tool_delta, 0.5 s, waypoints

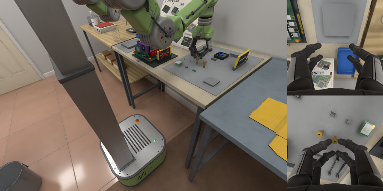R 258 338 663, 0 100 0, -86 0 51, 14, tips 19 -15 146, 18 15 146, -18 8 146, -18 -8 145. L -82 250 1112, 0 100 0, -56 0 83, 72, tips 18 44 147, 18 -44 147, -18 -44 147, -18 44 147. Base. Camera 1193, -9 66 74, 99 13 0

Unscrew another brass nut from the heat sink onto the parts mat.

R488519440500501500505t500498501i500502500m500510501r500490501 L500500500t500500500i500500500m500500500r500500500 B500500500
